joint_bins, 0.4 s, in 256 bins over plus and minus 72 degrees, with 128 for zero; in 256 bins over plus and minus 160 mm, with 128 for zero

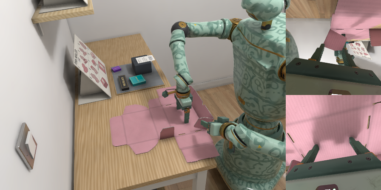R joints 114 6 -119 91 122 -74 100, 486 4 15, 0 0 -100, 0 -100 0, 100. L joints 24 61 -22 123 128 -65 125, 420 164 80, 11 -88 -46, 97 -1 24, 56. Torso joints 225. Base. Camera 808 840 819, -12 -79 -60, -97 22 -9

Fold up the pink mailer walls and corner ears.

128 128 128 128 128 128 128 231 155 108 117 83 152 99 126 202 128 128 128 128
